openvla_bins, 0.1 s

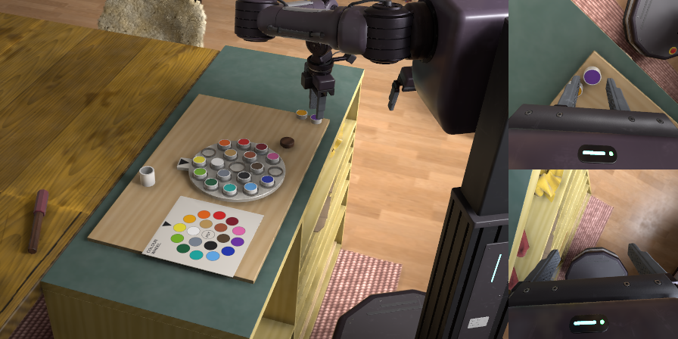R 423 -177 1915, -8 60 79, 98 -10 17, 110. L 169 -163 1947, -2 80 60, 28 58 -76, 42. Base. Camera 1100, 2 -80 -61

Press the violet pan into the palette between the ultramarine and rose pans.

128 128 128 128 128 128 255 128 128 128 128 128 128 97 128 128 128
